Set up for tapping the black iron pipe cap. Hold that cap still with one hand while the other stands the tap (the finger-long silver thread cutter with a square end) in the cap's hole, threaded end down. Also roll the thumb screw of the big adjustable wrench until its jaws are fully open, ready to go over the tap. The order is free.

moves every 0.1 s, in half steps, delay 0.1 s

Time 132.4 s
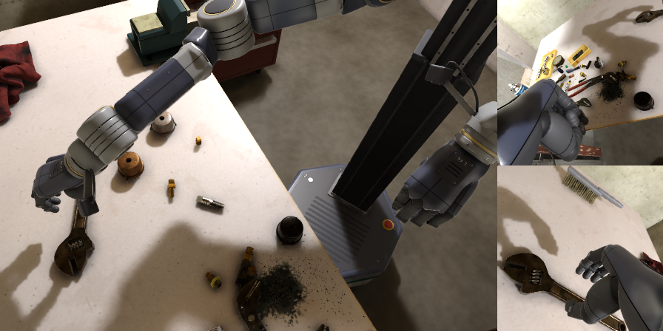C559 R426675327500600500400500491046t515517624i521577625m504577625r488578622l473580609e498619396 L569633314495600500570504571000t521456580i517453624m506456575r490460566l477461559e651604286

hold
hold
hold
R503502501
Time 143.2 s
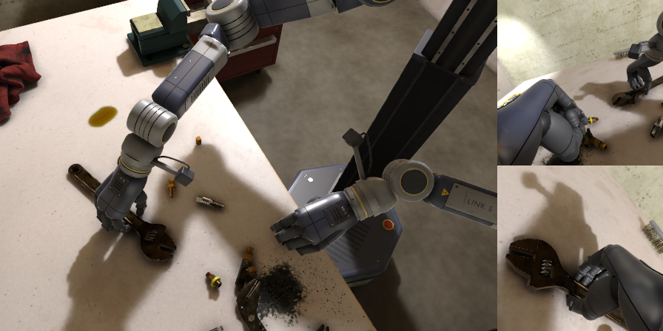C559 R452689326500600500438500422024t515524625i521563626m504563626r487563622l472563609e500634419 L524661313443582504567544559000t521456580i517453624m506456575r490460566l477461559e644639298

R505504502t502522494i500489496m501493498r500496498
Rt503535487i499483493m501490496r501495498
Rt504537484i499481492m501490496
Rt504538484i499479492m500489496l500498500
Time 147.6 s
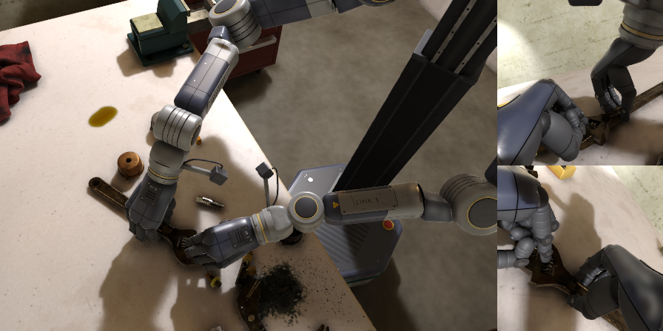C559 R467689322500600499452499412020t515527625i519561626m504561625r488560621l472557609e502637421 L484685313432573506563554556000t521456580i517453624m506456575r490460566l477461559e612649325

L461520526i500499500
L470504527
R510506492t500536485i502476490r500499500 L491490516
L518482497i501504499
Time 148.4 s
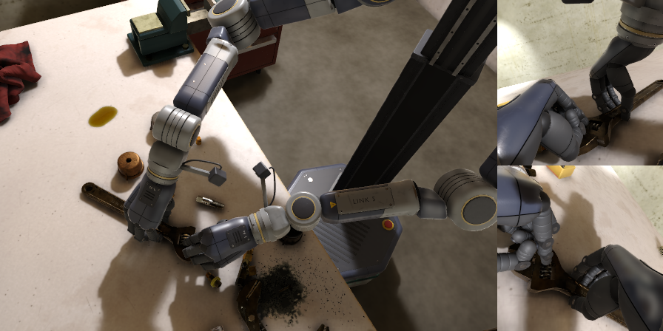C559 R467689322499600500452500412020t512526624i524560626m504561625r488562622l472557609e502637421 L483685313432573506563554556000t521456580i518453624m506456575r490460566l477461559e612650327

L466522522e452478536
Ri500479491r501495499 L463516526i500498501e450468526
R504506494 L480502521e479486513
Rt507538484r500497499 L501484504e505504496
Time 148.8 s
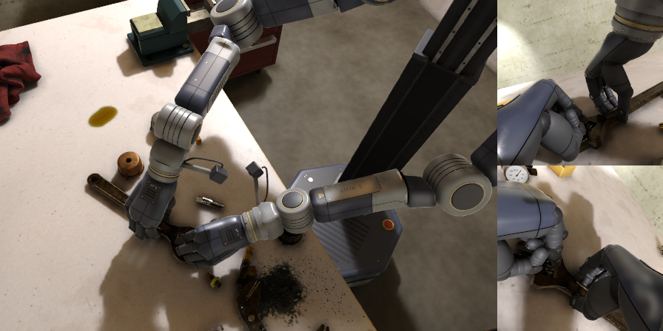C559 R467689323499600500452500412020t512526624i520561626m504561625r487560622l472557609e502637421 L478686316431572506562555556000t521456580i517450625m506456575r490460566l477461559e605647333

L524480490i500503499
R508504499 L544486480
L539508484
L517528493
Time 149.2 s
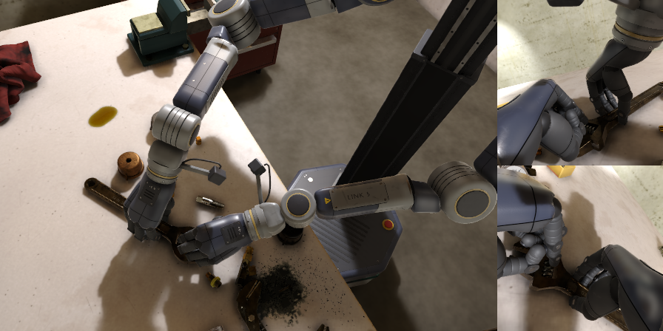C559 R467689323500600500452500412020t512526624i523561626m504561625r487561622l472557609e502637421 L482684314432573506563554556000t521456580i517452625m506456575r490460566l477461559e611650329

Rt508538484r501496499 L490528508e478504541
R504504500 L471522520e456482535
L465518525e450470526
L478506520
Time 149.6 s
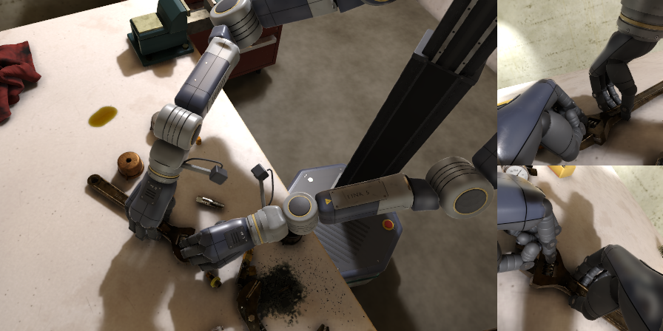C559 R467689323499600500452500412020t514526624i523561626m504561625r488560622l472557609e502637421 L480686314431572506562555556000t521456580i517449625m506456575r490460566l477461559e608650334

L498490505
L512480497
R506504498 L531482485i501505498
Rt508538484r500496499 L545496482i500501500
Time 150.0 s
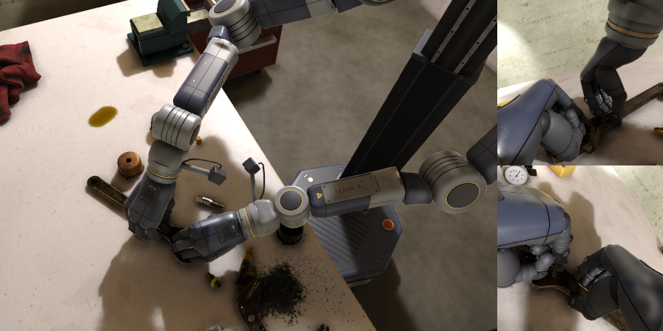C559 R467689323500600500452500412020t514526624i523561625m504561625r488560622l472557609e502637421 L478684316432573506563554556000t521456580i517452625m506456575r490460566l477461559e606649334

L532518487
L509530496
L494522507e481512555
L487518512e474504554
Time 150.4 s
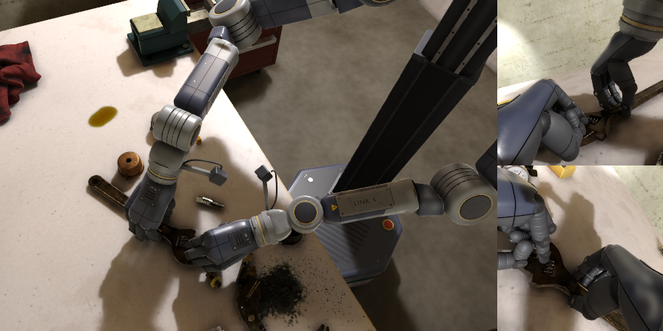C559 R467689323500600500452500412020t515526624i523561626m504561625r488559622l472557609e502637421 L483686313431573506563555556000t521456580i517453624m506456575r490460566l477461559e612653332

L483516516e470496549
Ri497477490 L481520523e469490541
R509504494 L481526527e473482519
R509504494 L481516523i500502499e477480507
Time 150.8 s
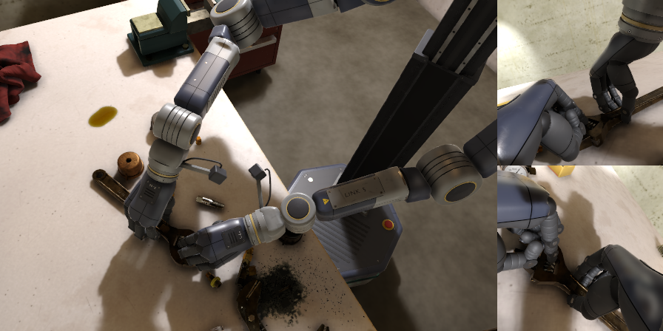C559 R467689323499600500452500412020t516526624i521562626m504560625r488558622l472557609e502637421 L480686314431572506562555556000t521456580i517449625m506456575r490460566l477461559e606652341

L489504522e484492524
L498500516i501505498e488504546
R507504497 L505492502i501507498e489504554
L506482500501500502500e484496556
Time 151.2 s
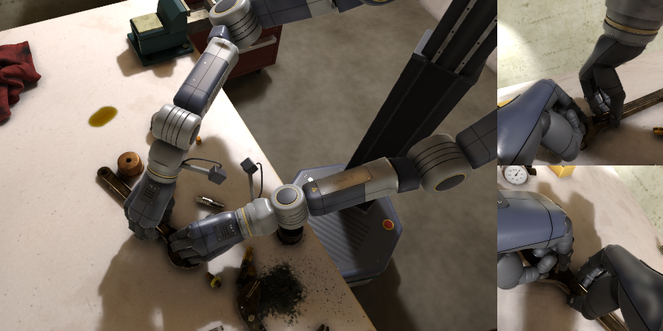C559 R467689323500600500452500412019t516526624i519562625m504559625r488557621l472557609e502637421 L477686317432573506563554556000t521456580i516447626m506456575r490460566l477461559e603651347

L508480499501500502500e478486558
L518490497500500500500i500500501e485488554
L540498486501500497500e503506544
R506504500 L546510479e515520522
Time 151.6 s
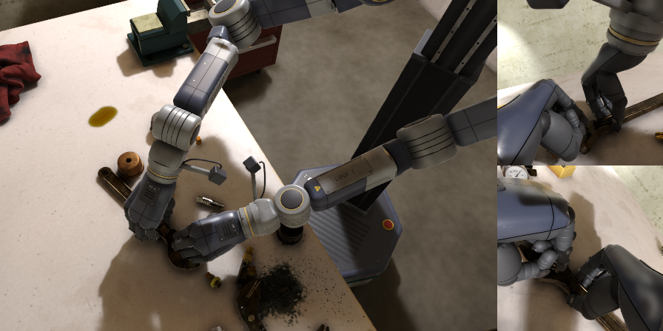C559 R467689323500600500452500412019t517526624i519562625m504560625r488557621l472557609e502637421 L478683316431572506563555555000t521456580i517453624m506456575r490460566l477461559e599649359

Rt503538484i501477491 L527526487e519518488
L502530499e511508468
L486522508e498496468
L479522517i499498501e487486477
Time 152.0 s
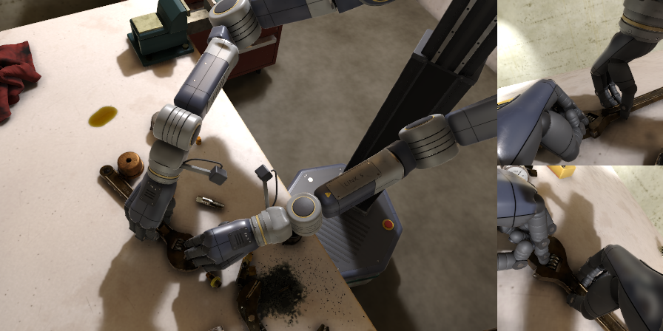C559 R467689323500600500452500412019t517527624i518563626m504560625r488557621l472557609e502637421 L483686313431572507563554556000t521456580i518453624m506456575r490460566l477461559e603653359

Rt503536485i502475490 L475520519e478474487
L477520522
L487514520
Rt502536485i505474490r500497499 L499498509i500502500
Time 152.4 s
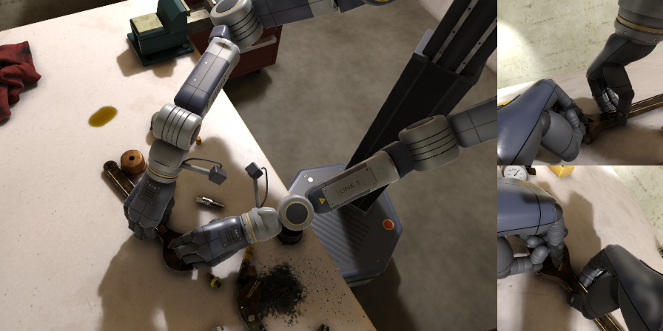C559 R466689323499600500452499413019t516527624i515563626m503560625r488557621l472557609e502637421 L479686314430572506562555556000t521456580i517451625m506456575r490460566l477461559e598648356

L504486509
Ri505476491e499500498 L510480503i500504499e501504519
Rt501536485i505474490 L530482488i500503499e507518538
Ri502476491 L549496478e516526539
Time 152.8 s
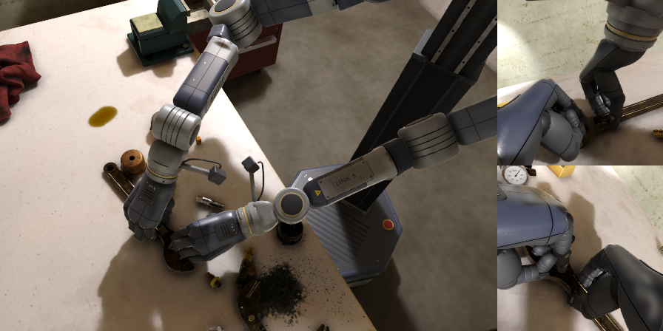C559 R466689323499600499452499412019t517527624i517563626m504560625r488555621l472557609e502636421 L477684317432573507563554556000t521456580i517451625m506456575r490460566l477461559e599648357

R507504501i501475490 L541512479e519518510
Ri504475490 L516534496
L491524504i500499500
R504506500t499536485i501476491 L481522512
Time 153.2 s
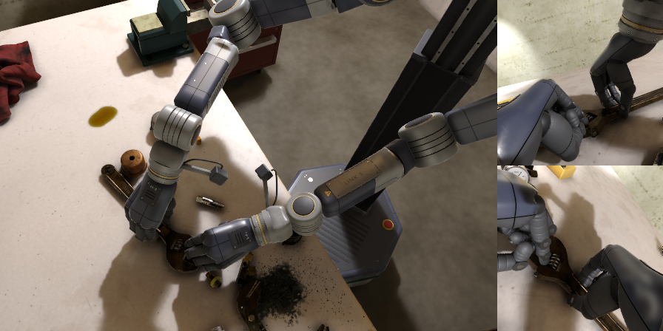C559 R467689323499600500452499412019t517527624i519563626m504560625r488556621l472557609e502637421 L483686313431572507562554556000t521456580i517452624m506456575r490460566l477461559e603653360

Rt495537484i493480492m500493497 L478520515i500501500
L477524522i499496502e473472496
R511506496t498536485i495476490m501491496r501496499 L480520525i499494503e480478504
L491514525i499492503e502502499
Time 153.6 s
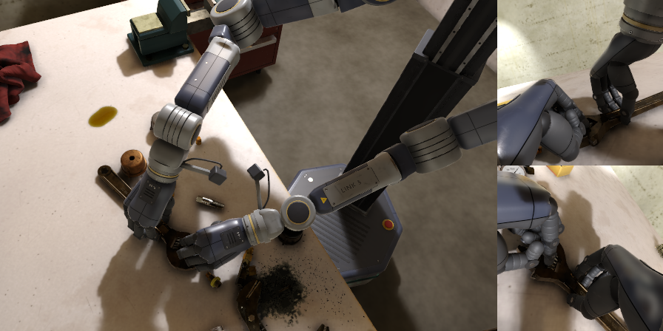C559 R466689323498600500451499413020t516527624i523564627m503560625r487557621l472557609e502637421 L479685313430571506561555557000t521456580i518458622m506456575r490460566l477461559e599648355

L502494510
L504486509i499496501e504506516
L517482500e503512535
L542484481i500499500e511518543
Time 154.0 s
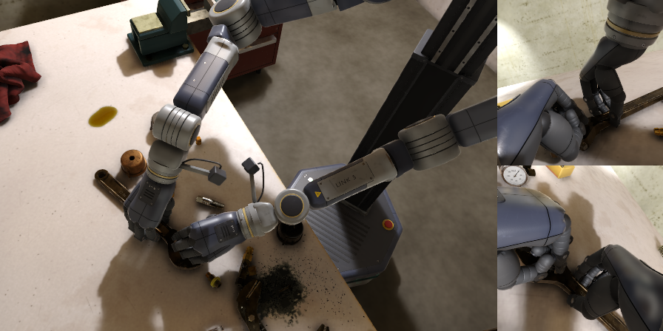C559 R466689323499600499452499413020t515526624i522562626m504560625r488557622l472557609e502636421 L477685317432573507563554556000t521456580i517452625m506456575r490460566l477461559e599648356

R507504501 L547500477e518518523
L528528489e520520485
L500530500i500498501e510508466
L487522510e496494469
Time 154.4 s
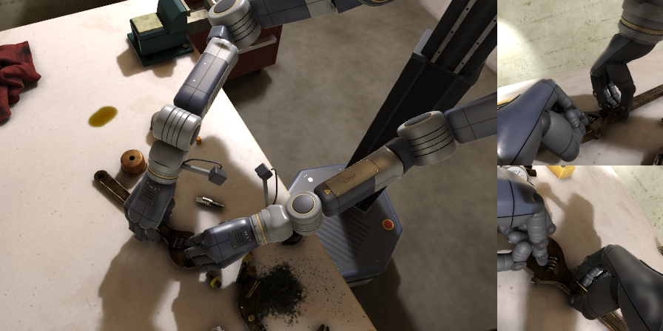C559 R467689323499600500452499412020t515526624i522563626m504560625r488557622l472557609e502637421 L484686313432573507563554556000t521456580i518454624m506456575r490460566l477461559e603653361

L479520517i499498501e487484477
R506506500 L475520519e476474488
Rr500494498 L476522525e473472498
R509506496 L489518520500502494500i499497501
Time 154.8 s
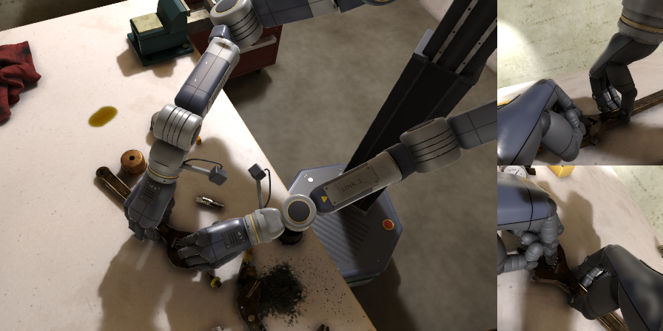C559 R467689323499600500451499413020t515527624i522563626m504560625r488557622l472557609e502637421 L479685314430571506561555556000t521456580i518454624m506456575r490460566l477461559e600649356

L498500512
L502488510499502498500e507508506
L507482506500502500500e504512522
R507504501 L528482489i500501500e506514536
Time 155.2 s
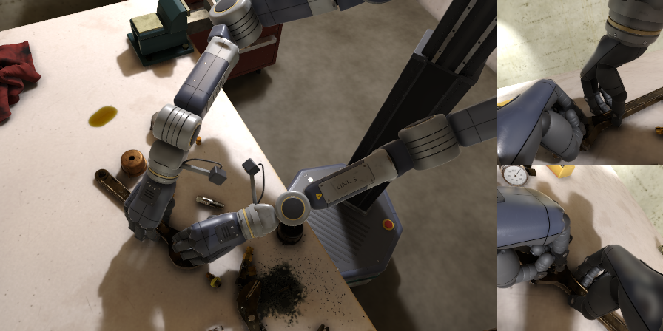C559 R467689323499600499452499413020t515526625i522562626m504560625r487557622l472557609e502636421 L477686316432573506563554556000t521456580i517451625m506456575r490460566l477461559e599648356

Rt502537485m500492497r501493497 L546492479e515516533
L537520485e520520503
L513530495e515514472
L493524505i500501500e504500466
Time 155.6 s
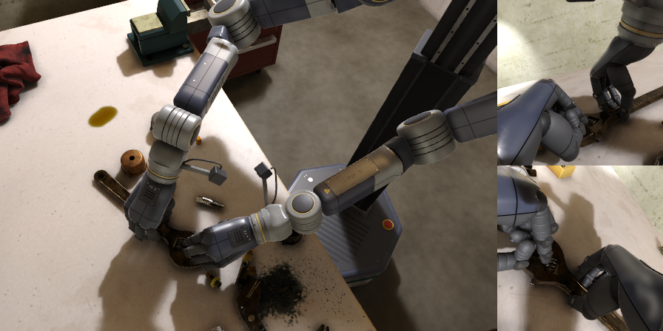C559 R467689323499600500452499412020t515526624i522562626m504560625r487557622l472557609e502637421 L483686314432573507563554556000t521456580i517452625m506456575r490460566l477461559e602652361

L484522513e491490473
L476518516500500496500
L472520522
L479520523
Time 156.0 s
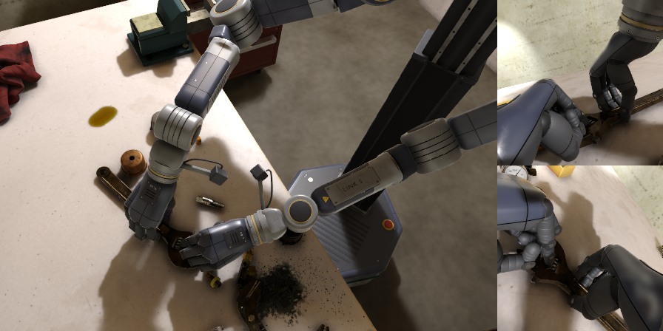C559 R467689323499600500451499413020t515526624i522563626m503560625r487556621l472557609e502637421 L480686313430572506561555556000t521456580i517454624m506456575r490460566l477461559e601651356

R507506497 L494508511i500501500
L503496512i500499500
Re501502497 L504486509e509510505
L513482499i500502500e507518519
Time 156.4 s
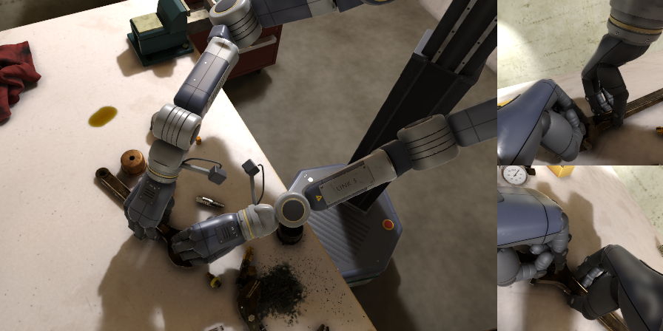C559 R467689323500600500451500413020t515526625i522562626m503560625r487556621l472557609e502636421 L477686316432573506563554556000t521456580i517451625m506456575r490460566l477461559e599647356

R507504501 L533482487i500502499e513522533
L547490477i500501500e520520529
L533520485e521520494
R506504500 L508530499i500498501e513512469
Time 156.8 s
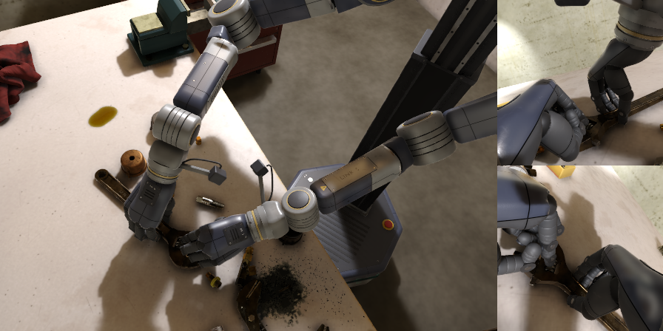C559 R467689323500600500452500412020t515526625i522562626m503560625r487556621l472557609e502637421 L483684314432573506563554556000t521456580i518454624m506456575r490460566l477461559e602652361

L493524505e503500469
L486520512
L481516516
Ri498476490 L480520519
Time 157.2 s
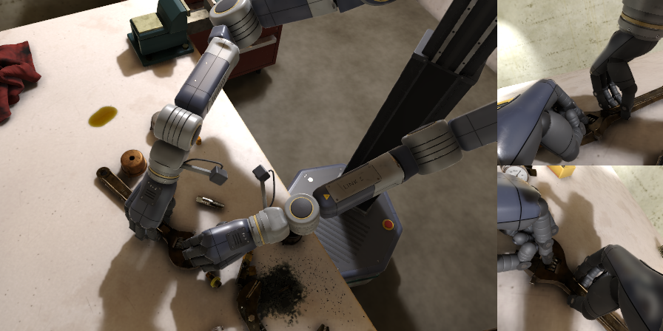C559 R467689323499600500452500413020t515526625i522563626m503560625r487556621l472557609e502637421 L482686313431572506562555556000t521456580i518453624m506456575r490460566l477461559e603653356

Re501502497 L478522522e479478491
R509506496 L484518515i499501500e487478484
L495504504i500502499e504494468
L505500502e519512456
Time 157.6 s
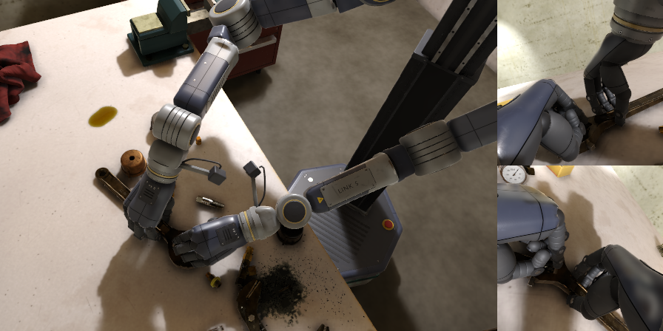C559 R466689323499600500451499413020t516525625i526562626m504559625r487556621l472557609e502637421 L477686316431572506562555556000t521456580i517450625m506456575r490460566l477461559e600649353

L505492502i500501500e523510450
R509504501 L504482500500500500500e518502448
L507482501e516496444
R507504501m501493497r501492496 L524492495e528502446
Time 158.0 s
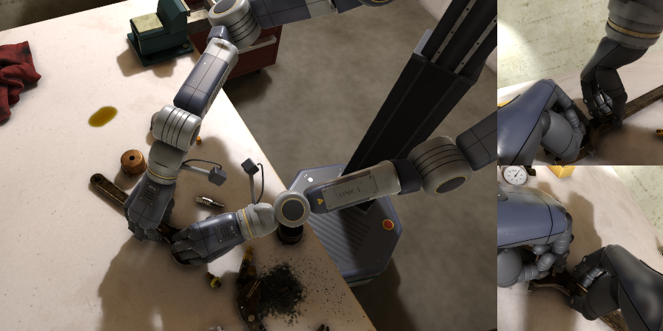C559 R467689323499600500452499412020t515525625i526561626m504559625r487557622l472557609e502637421 L477685316432573506563554556000t521456580i517454624m506456575r490460566l477461559e604651343

L543498485e545514445
L542500485e540514460
L521498494e517504483
Rt503538484i494477489 Le500498496
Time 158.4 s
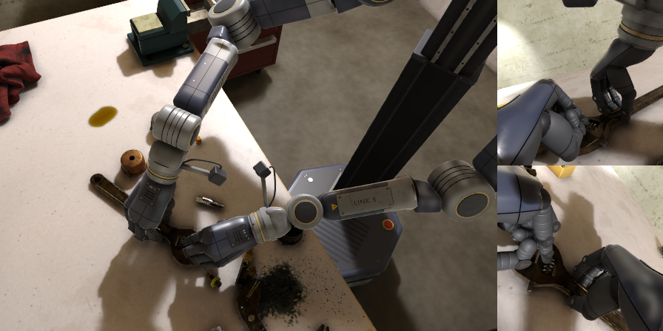C559 R467689323499600500452500412020t515525625i526561626m504559625r487557621l472557609e502637421 L483684313432573506563554556000t521456580i517453624m506456575r490460566l477461559e613654332

L503498501
hold
Ri501480492
R502500499500498500500
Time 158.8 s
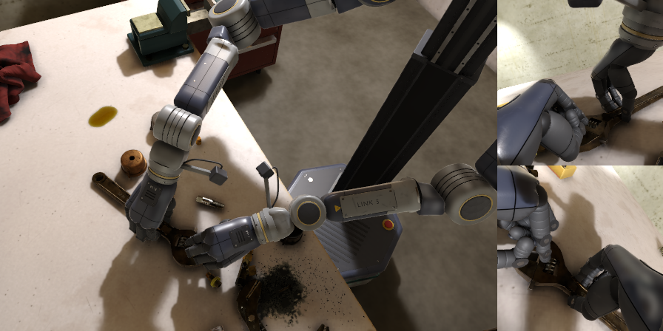C559 R467689323500600500452500412020t515525624i517561625m504560625r487557621l472557609e502637421 L484684313432573506563554556000t521456580i517453624m506456575r490460566l477461559e613654331

R502494499500496500500 L501498502
R500492496500490500500
R499492492500484500500
R499492492498482501500 L503496501
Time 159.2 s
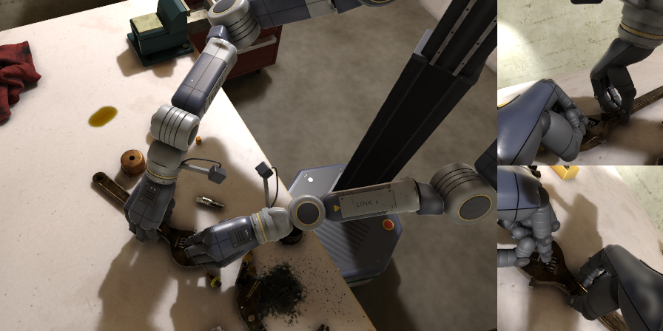C559 R467689322500600500456500410020t516526624i518561625m504560625r487556621l472557609e501636421 L483684313432573506563554556000t521456580i517453624m506456575r490460566l477461559e613654332

R499494492498482501500
R500498494500486500500 L503496503
R503502497 L503498503
R504504500t500537485i501478491 L503510501
